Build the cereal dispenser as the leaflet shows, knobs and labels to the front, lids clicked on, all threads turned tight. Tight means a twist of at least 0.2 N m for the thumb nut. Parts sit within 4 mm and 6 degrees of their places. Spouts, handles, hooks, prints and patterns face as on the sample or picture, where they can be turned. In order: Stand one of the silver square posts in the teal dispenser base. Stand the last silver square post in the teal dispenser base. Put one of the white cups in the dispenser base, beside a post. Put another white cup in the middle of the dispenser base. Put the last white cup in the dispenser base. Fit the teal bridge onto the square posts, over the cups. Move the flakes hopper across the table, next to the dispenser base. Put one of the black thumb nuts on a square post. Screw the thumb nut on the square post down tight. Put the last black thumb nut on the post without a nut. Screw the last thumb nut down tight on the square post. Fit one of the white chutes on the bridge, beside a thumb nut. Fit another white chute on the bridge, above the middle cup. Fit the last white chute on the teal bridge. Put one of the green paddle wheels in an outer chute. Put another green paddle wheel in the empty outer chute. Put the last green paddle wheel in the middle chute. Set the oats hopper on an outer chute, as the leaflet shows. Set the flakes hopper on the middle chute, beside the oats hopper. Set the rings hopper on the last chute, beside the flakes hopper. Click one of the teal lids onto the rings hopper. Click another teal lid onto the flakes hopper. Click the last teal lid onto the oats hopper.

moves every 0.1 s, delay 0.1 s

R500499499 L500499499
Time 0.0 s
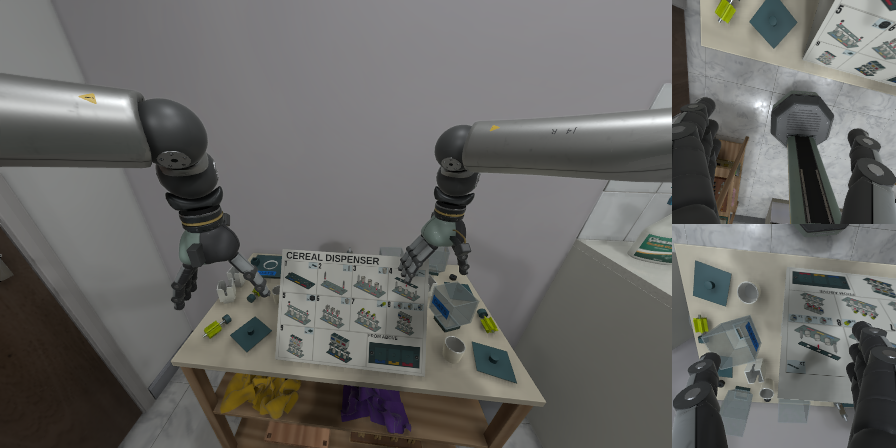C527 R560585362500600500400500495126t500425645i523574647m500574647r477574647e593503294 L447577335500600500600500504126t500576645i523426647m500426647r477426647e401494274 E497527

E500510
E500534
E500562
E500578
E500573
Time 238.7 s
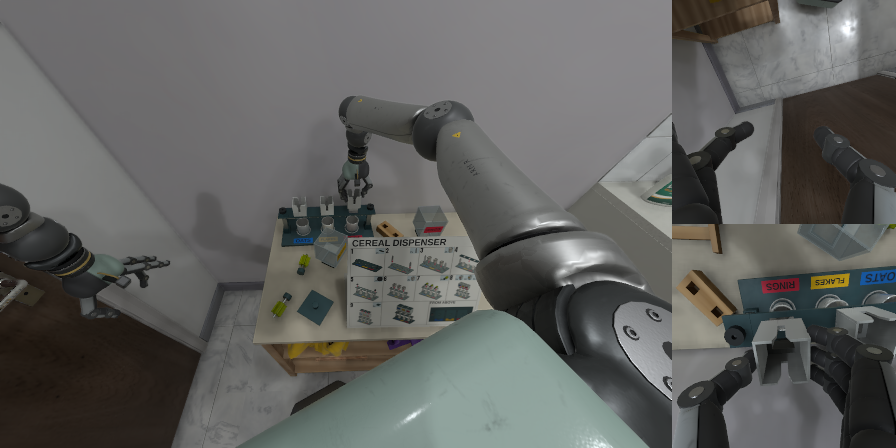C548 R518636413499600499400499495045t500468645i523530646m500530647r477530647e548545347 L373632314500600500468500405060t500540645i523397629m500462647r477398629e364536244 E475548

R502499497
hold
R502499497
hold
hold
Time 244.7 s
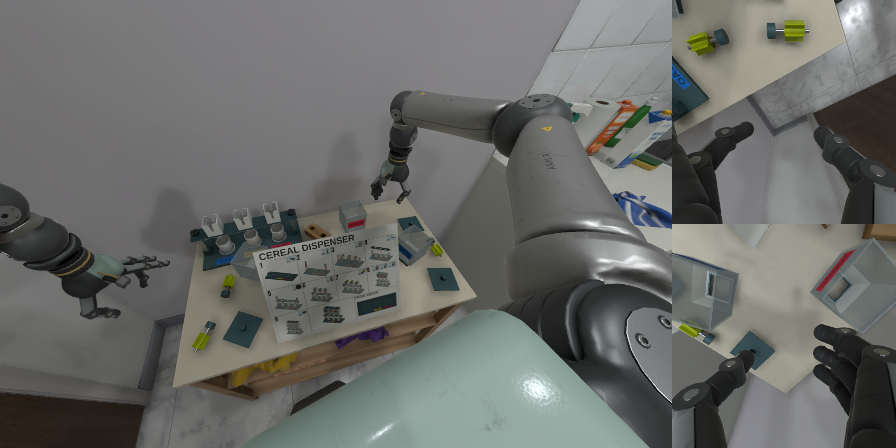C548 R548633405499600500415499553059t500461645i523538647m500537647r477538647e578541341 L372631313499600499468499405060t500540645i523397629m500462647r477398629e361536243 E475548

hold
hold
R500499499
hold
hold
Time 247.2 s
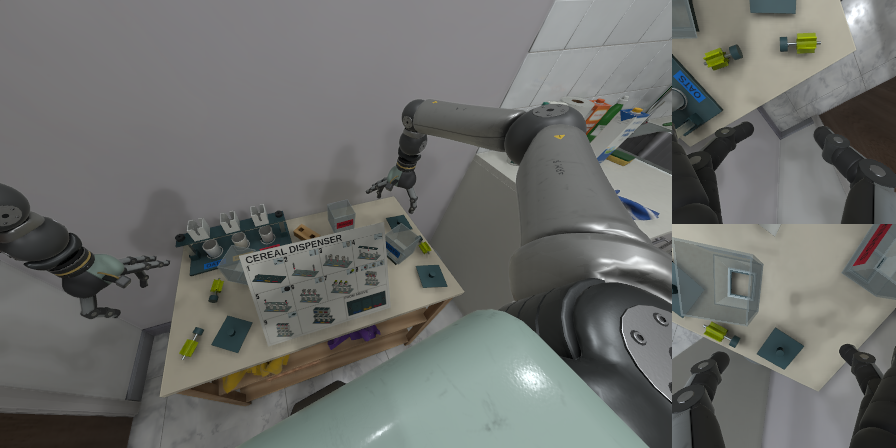C548 R557639402496600498422498563109t500435645i523602629m500563647r477602630e589545339 L373632314500600500468500405060t500540645i523397629m500462647r477398629e364536244 E475548

R539529482497518506500t500498499m500497499
R539529483497518505500t500503499m500498499
R538529483496517505500t500505499m500498500
R537530483495517506500t500502500m500497501
R534531484495517505500t500506501i500499500m500489501r500499500
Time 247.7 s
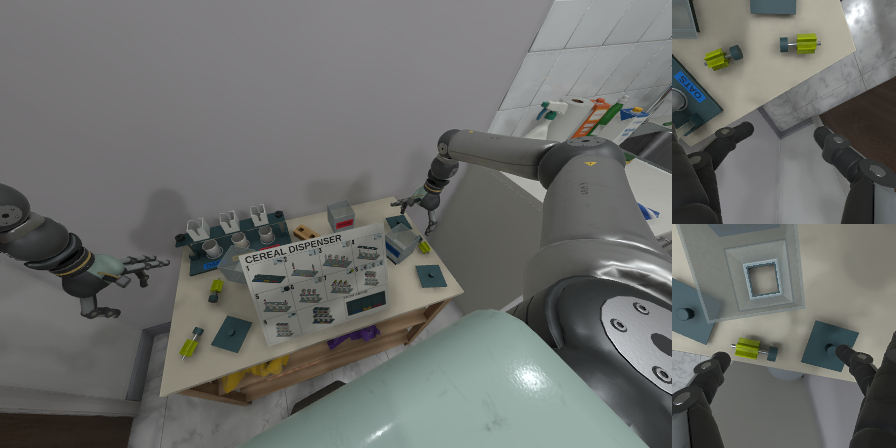C548 R577655394485599495447496585105t500436645i523601630m500560646r477602630e603554330 L373632314500600500468500405060t500540645i523397629m500462647r477398629e363536244 E475548

R529531486495517504500t500501500i500501499m500501500r500501499
R519526491496513503500t500503500m500498500
R509518495498508503500t500500499i500504496m500505499r500504496
R502508498500504501500
R500502498500502500500
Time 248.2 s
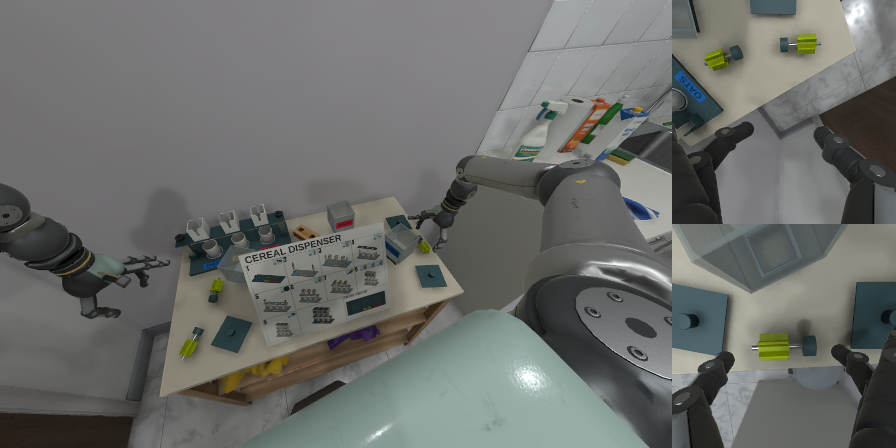C548 R589670388475597492471500596098t500440645i523600632m500556647r477600631e606562327 L373632314500600500468500405060t500540645i523397629m500462647r477398629e363536244 E475548

Ri500504496m500502500r500502498
Ri500504496
hold
R500503499
R500508499t500502500i500504497m500499500r500504497
R500514499t500505500m500495500
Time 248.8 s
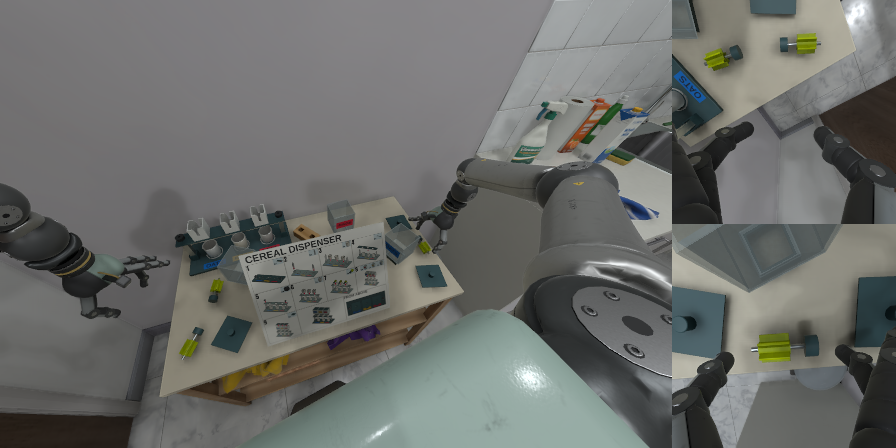C548 R590672388475596493473500596102t500439645i523599632m500559647r477599632e605563327 L373632314500600500468500405060t500540645i523397629m500462647r477398629e363536244 E475548

R500519500e487509508
R500518499m500495500
R500513499t500503500m500495500
R500507498m500495500
R499502499t500503500m500495500
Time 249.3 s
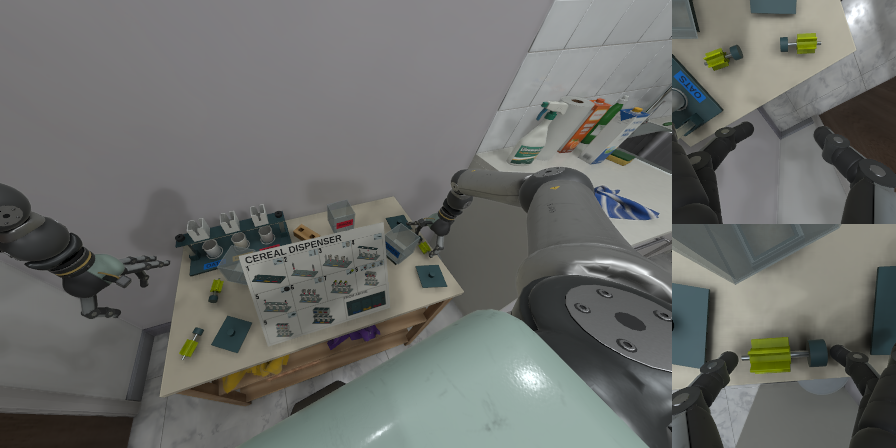C548 R590681388475596492473500596092t500444645i523603629m500554646r477602629e601567330 L373632314500600500468500405060t500540645i523397629m500462647r477398629e364536244 E475548

Rt500503500m500495500
Rt500504500m500495500
Rm500495500
Rt500501500m500497500
R500498498t500505501i500497502m500491500r500497502
R500494498t500510501i500494505m500484500r500494505e498497501 L500495499e501497503
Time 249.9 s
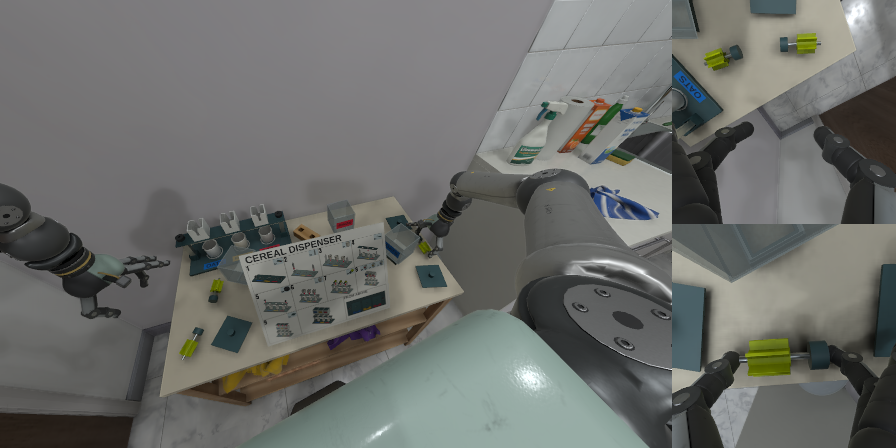C548 R590682388475597493473500596083t500446644i523603629m500548646r477602629e601568330 L373632314500600500468500405060t500540645i523397629m500462647r477398629e363536244 E475548

R500487499t500512501i500494505m500482499r500494505e497490502 L500488499e501489503
R500479499t500514500i500494505m500481498r500494505e497483502 L500480498e501482502
R499475499i500494505r500494505e498479501 L500476498e501479502
R499475498i500493505r500493505e498479501 L500476498e501479502
R499479498i500493504r500493504e496481502 L500480498e501480503
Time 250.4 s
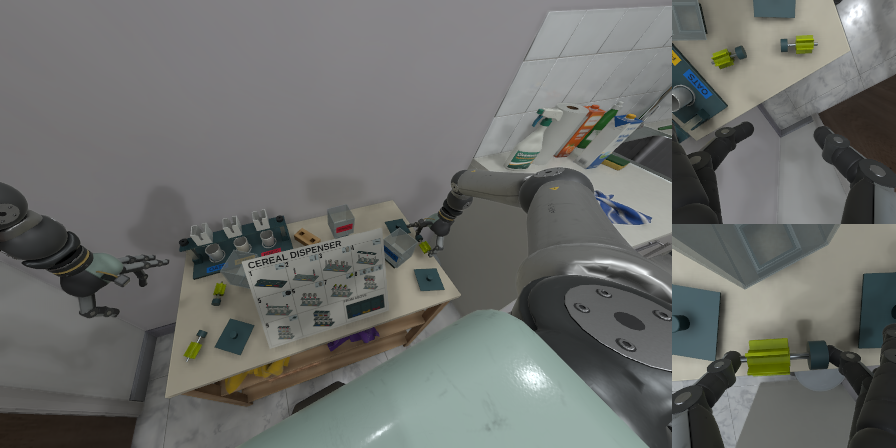C548 R590680388475597493473500596080t500448645i523594636m500546647r477594636e602568329 L373631314500600500468500405060t500540645i523397629m500462647r477398629e363536244 E475548

R500487499i500493504r500494504e494488503 L499488499e501486504
Ri500493504r500493504
Ri500493504r500493504
Ri500493504r500495503 L500499499
Rr500496502
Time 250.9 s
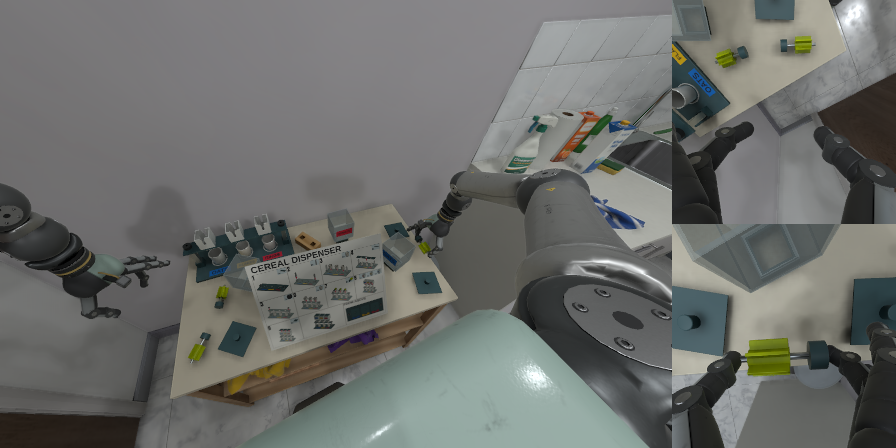C548 R590682388475597493473500596080t500448645i523582643m500546647r477583643e601568329 L373632314500600500468500405060t500540645i523397629m500462647r477398629e364536244 E475548

hold
R499496498500499500500
R497491499500497500500
R493483500501493499500i500499500m500480498r500498501
R489472500501488499500
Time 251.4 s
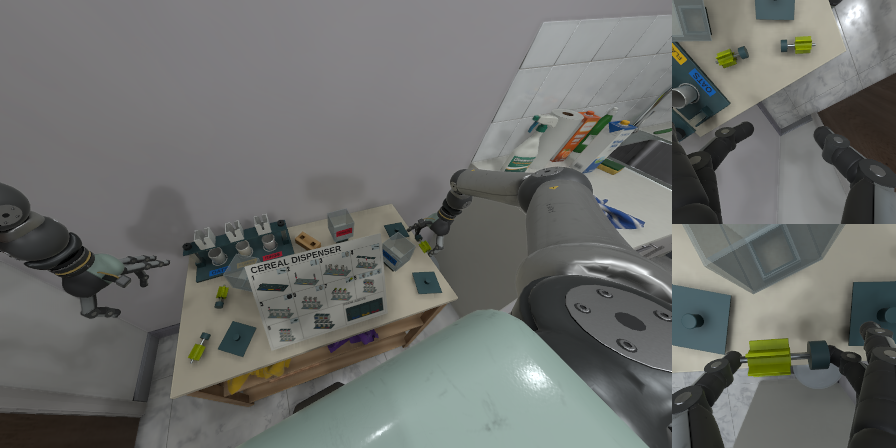C548 R589679388475597492470500595080t500448645i523580645m500546646r477580644e601567330 L373632314500600500468500405060t500540645i523397629m500462647r477398629e363536244 E475548

R486463500500484499500
R485458501500482500500i500499500
R483455501500481500500
R483454501499481500500
R483456501499482500500e485477510
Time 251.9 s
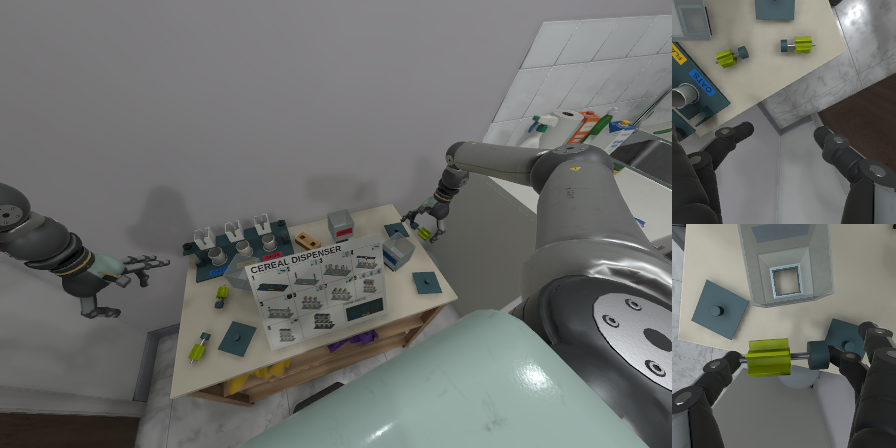C548 R582659389480597486442499581080t500448645i523578645m500546646r477579645e602556331 L373632314500600500468500405060t500540645i523397629m500462647r477398629e364536244 E475548

R484460501499483500500
R488467500499486500500
R492477499499490500500
R495487499499494500500
R498494499
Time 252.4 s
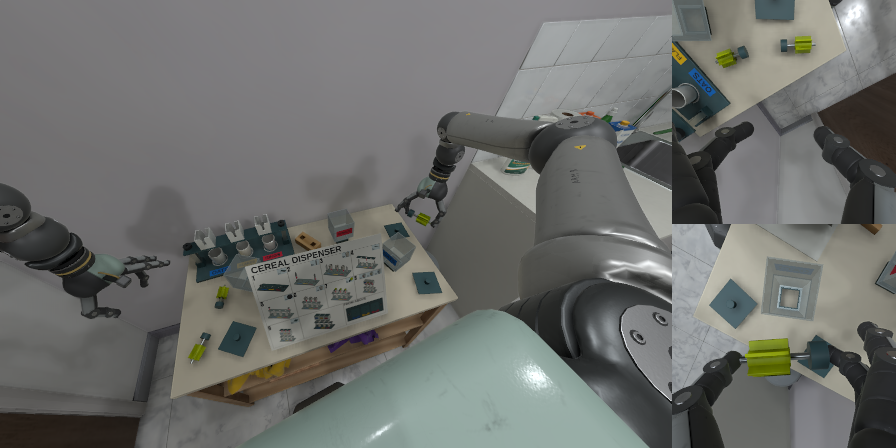C548 R576642390484597480423500564080t500448645i523578645m500546646r477579645e597547334 L373632314500600500468500405060t500540645i523397629m500462647r477398629e364536244 E475548

hold
hold
hold
B501503502
B503514508
B505529518
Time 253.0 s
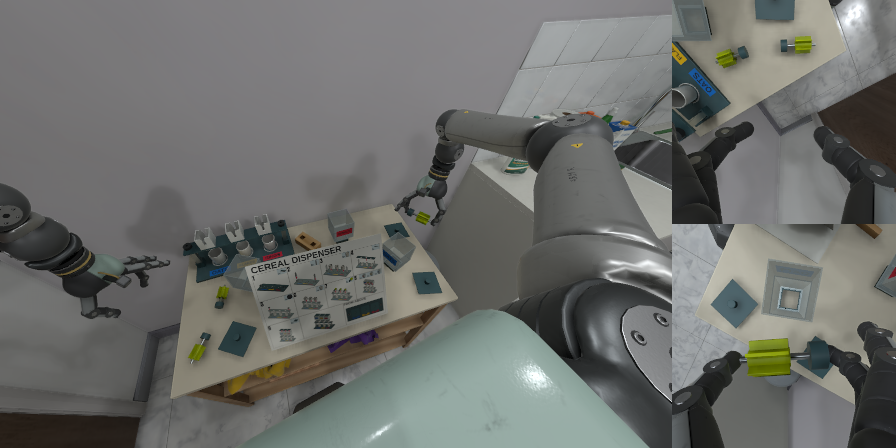C548 R575641390484597480422500563080t500448645i523578645m500546646r477579645e595546335 L373632314500600500468500405060t500540645i523397629m500462647r477398629e363536244 E475548

B507543526
B508551530
B508553531
B507546528
B506534521
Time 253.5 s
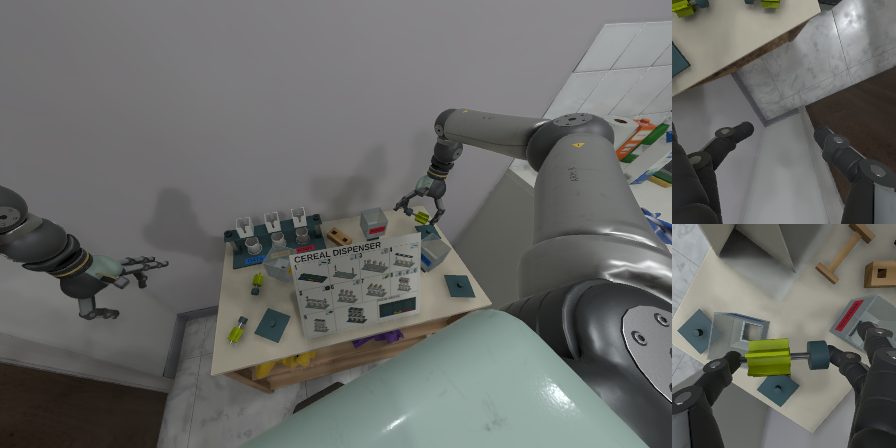C548 R575641390484597480422501563080t500448645i523578645m500546646r477579645e597546335 L373633313501600500468500405060t500540645i523397629m500462647r477398629e365536243 E475548

B503517511
B502508506
B505514510
B510530520
B514544528
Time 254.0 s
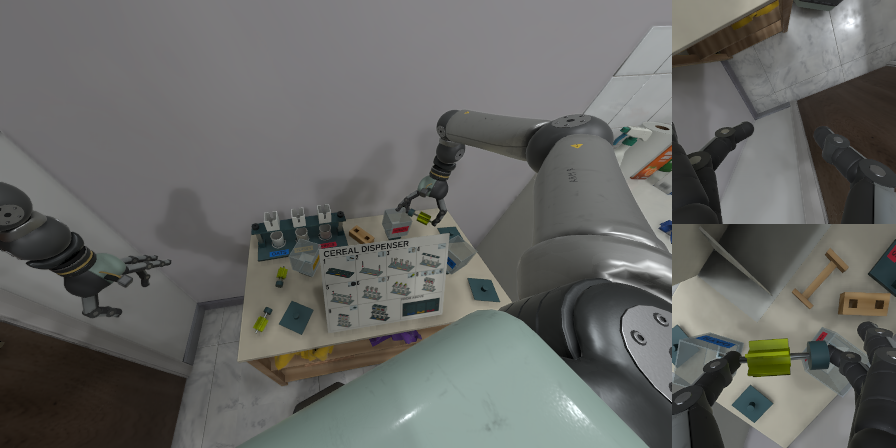C548 R575642390483596479422500563080t500448645i523578645m500546646r477579645e593546335 L373631314499600500468500405060t500540645i523397629m500462647r477398629e361536244 E475548

B516550532
R490494496501500499500 B515550532
R503500497 B512542527
B508527517
B503510507
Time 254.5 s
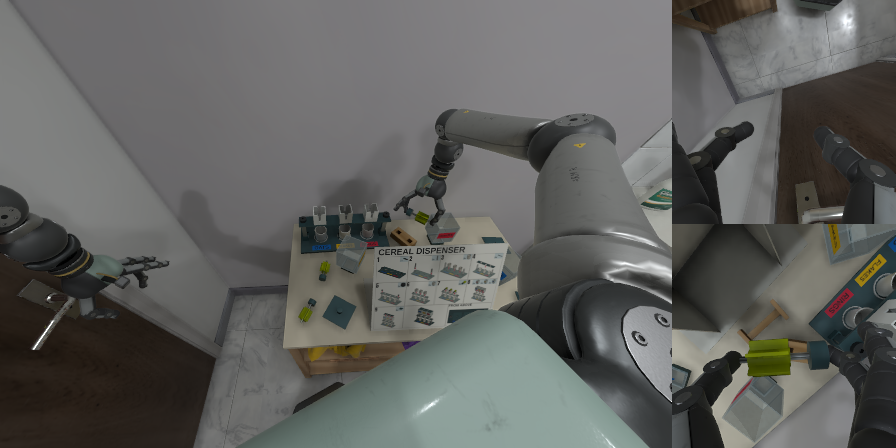C548 R577640390485597480422501563080t500448645i523578645m500546646r477579645e600546335 L374634314501600500468500405060t500540645i523397629m500462647r477398629e368536244 E475548

hold
hold
hold
hold
hold
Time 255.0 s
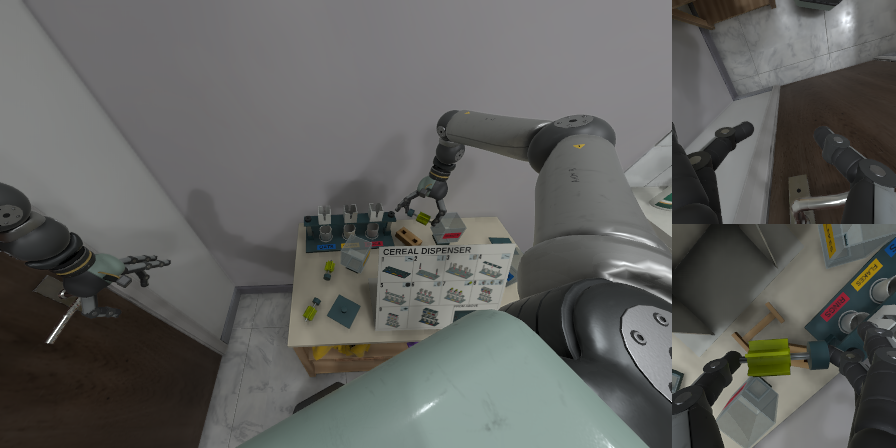C548 R575642390483596480422500563080t500448645i523578645m500546646r477579645e594546334 L372631314500600500468500405060t500540645i523397629m500462647r477398629e362536244 E475548

hold
hold
hold
hold
R497499501501494500500
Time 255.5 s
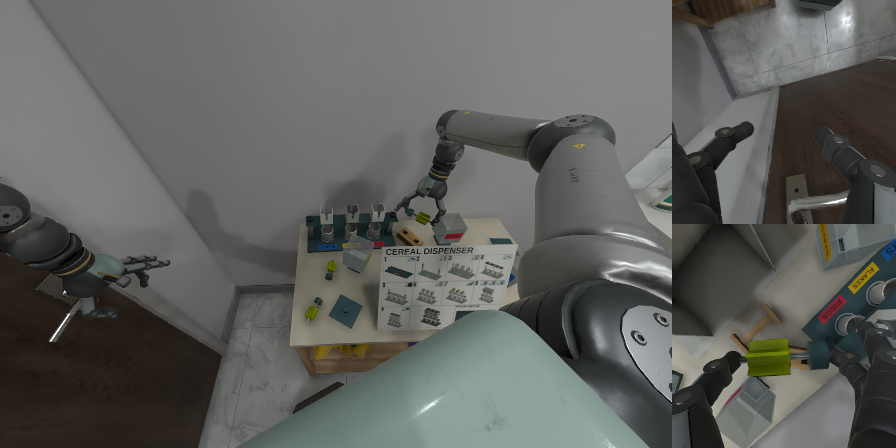C548 R575641390484597480422500563080t500448645i523578645m500546646r477579645e596546335 L373632314500600500468500405060t500540645i523397629m500462647r477398629e364536244 E475548

R491498503503487500500
R485498506505478500500
R482498508507471500500
R480498509507467500500
R480498510506465499500
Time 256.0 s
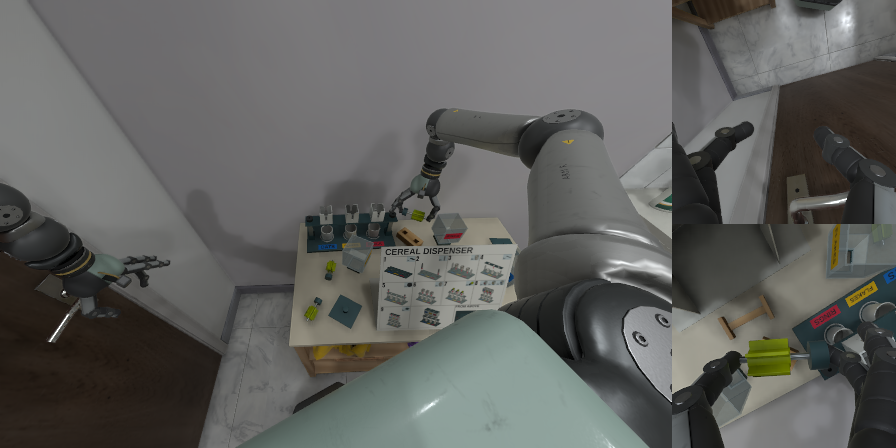C548 R570641394489598483407496537080t500448645i523578645m500546646r477579645e592545337 L373632314500600500468500405060t500540645i523397629m500462647r477398629e364536244 E475548

R480498511505465499500
R480498511504465499500e473491510
R480498510504465498500
R480498510503465497500
R480498510502465497500e469502509
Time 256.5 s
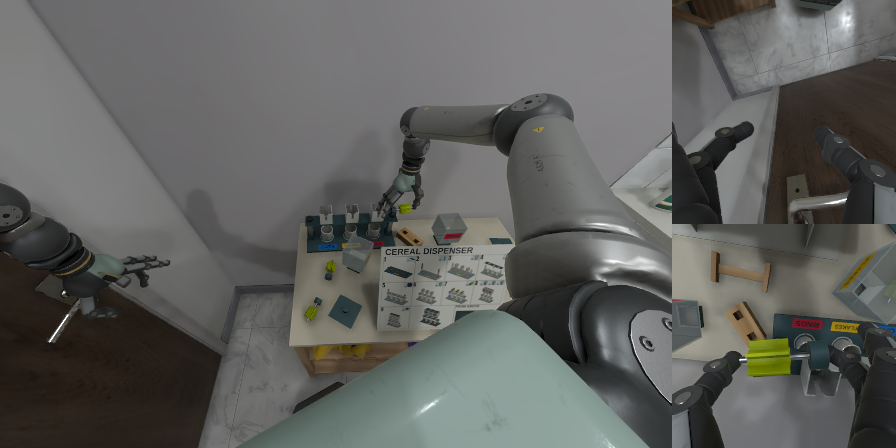C548 R560641400501599488404498471080t500448645i523578645m500546646r477579645e580541342 L373632314500600500468500405060t500540645i523397629m500462647r477398629e364536244 E475548

R481499510501465497500
R481501509500465496500
R482501509500465496500e469505506
R483502509499465495500e470510505
R485504507498465495500e469511504
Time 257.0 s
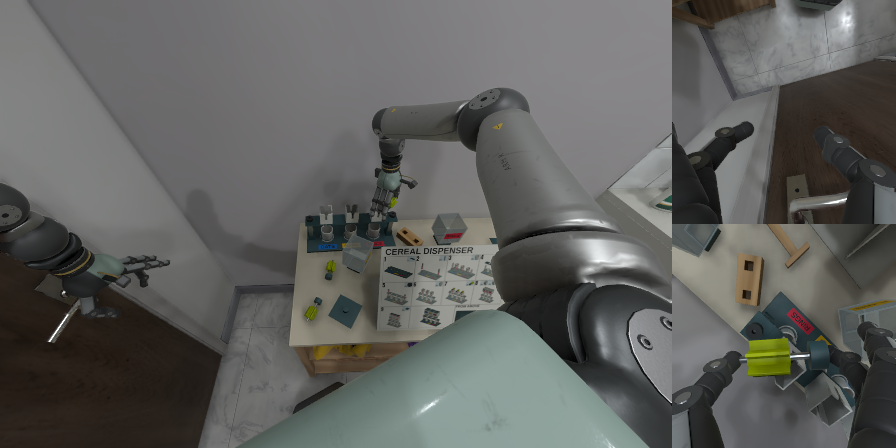C548 R550641407514599495442504418080t500448645i523578645m500546646r477579645e565540345 L373632314500600500468500405060t500540645i523397629m500462647r477398629e364536244 E475548

R488507506497466495500e470512503
R491509504496468494500e473513503
R494509501497475495500e481511502
R498507499498483497500e488509500
R500503499499492499500e492506500
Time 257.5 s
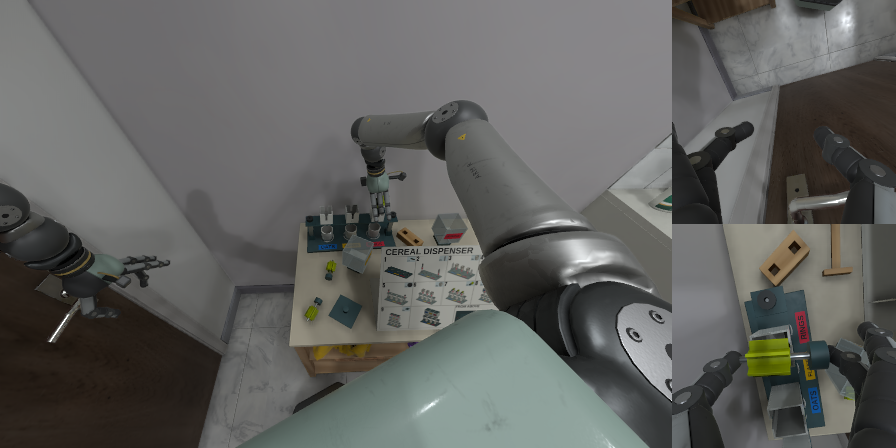C548 R544646410525597500498501400080t500448645i523578645m500546646r477579645e554546347 L373632314500600500468500405060t500540645i523397629m500462647r477398629e364536244 E475548

hold
R501499498500500500500
hold
R501500498
R500503499499500501500
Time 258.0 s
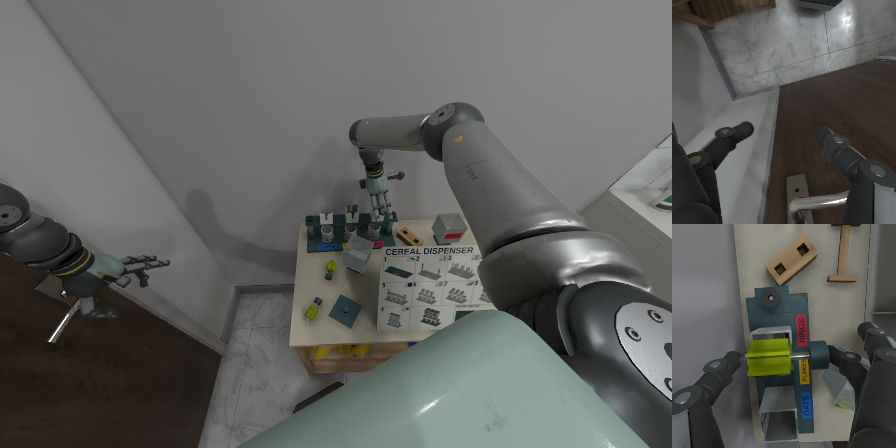C548 R544647410526597501505500400080t500448645i523578645m500546646r477579645e553546347 L373632314500600500468500405060t500540645i523397629m500462647r477398629e364536244 E475548

R500508500
R500512499499499501500
R501513499
R501513499e492520500
R501514498
